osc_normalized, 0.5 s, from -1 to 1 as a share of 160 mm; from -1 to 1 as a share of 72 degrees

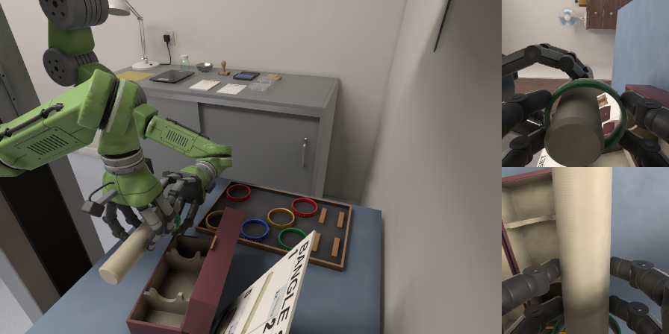R 440 -120 141, 0 0 -100, -100 -2 0, 32, tips 18 -24 145, 18 24 146, -18 25 146, -18 -24 145. L 439 -51 130, 2 -100 0, 0 0 -100, 55, tips 19 36 146, 18 -36 146, -18 -36 146, -18 36 146. Base. Camera 770 -428 536, -30 79 -53, 94 35 -1

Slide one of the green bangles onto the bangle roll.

[0.000, 0.000, 0.000, 0.000, 0.000, 0.000, 0.72, 0.000, 0.000, 0.000, 0.000, 0.000, 0.000, 0.000, 0.000, 0.000, 0.000, 0.000, 0.000, 0.001, -0.042, -0.003, 0.000, 0.000, 0.000, 0.03, 0.002, 0.072, 0.008, 0.000, -0.104, 0.015, 0.000, -0.103, 0.014, 0.000, 0.120, 0.020, 0.000, 0.000, 0.000]
